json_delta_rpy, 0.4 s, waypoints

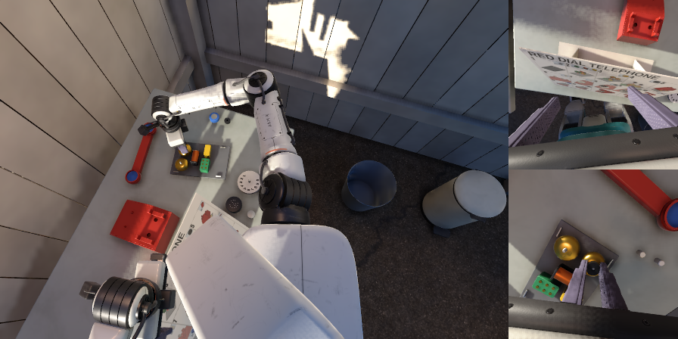R 391 -534 43, 0 1 -100, 33 -94 -1, 22. L 302 -33 318, 0 0 -100, 0 -100 0, 128. Base. Camera 103 -60 1058, 2 -36 -93, -100 -3 -1

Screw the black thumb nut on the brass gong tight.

{"right": {"position": {"x": 0.7, "y": 0.6, "z": 0.0}, "rotation": {"roll": 0.0, "pitch": 0.0, "yaw": 0.3}, "grip": 0.26}, "left": {"position": {"x": -0.1, "y": 0.0, "z": -0.1}}, "base": {"forward": 0.1, "left": 0.0, "turn_left": 0.0}}
